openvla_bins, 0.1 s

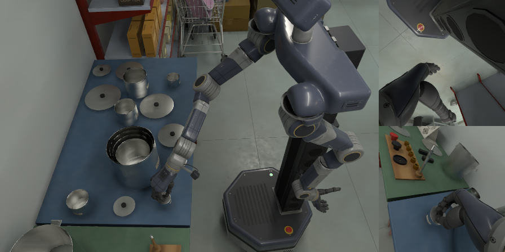R -101 282 1285, -1 69 73, -78 45 -44, 10, tips 16 34 124, 24 56 126, 6 61 125, -10 43 56, -22 42 51. L 668 330 1497, 99 -1 17, 12 -65 -75, 96, tips 15 21 118, 21 -115 119, 4 -115 120, -13 -116 117, -28 -113 96. Base. Camera 2051, -7 -64 -77

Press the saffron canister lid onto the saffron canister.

127 128 127 128 128 128 0 128 128 128 128 128 128 128 128 128 128 128 128 128 128 128 128 128 128 128 128 128 255 128 128 128 128 128 128 128 128 128 128 128 128 128 128 128 128 128 128
